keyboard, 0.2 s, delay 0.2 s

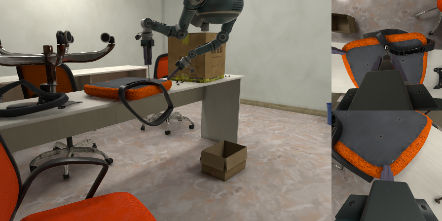R 17 243 1809, -71 71 -1, -2 0 100, 0. L -109 119 1616, 0 100 1, -57 1 -82, 30. Camera 1075, 0 25 97, 100 1 0

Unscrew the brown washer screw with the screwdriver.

L> d2 r1 w1 e24 x30
